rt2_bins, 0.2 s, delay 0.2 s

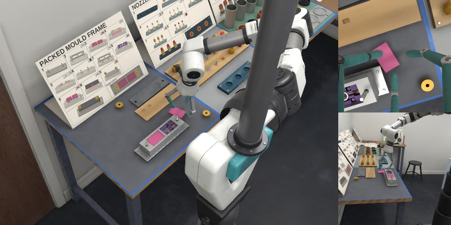R 449 -341 836, 20 -8 -98, -73 -68 -10, 54, tips 0 -34 199, 29 17 199, -29 17 199. Base. Camera -283 517 2182, 43 -46 -78, -73 -69 1

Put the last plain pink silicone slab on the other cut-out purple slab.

0 129 132 126 127 141 159 175 128 128 128 128 128 128 128 128 128 128 128 128
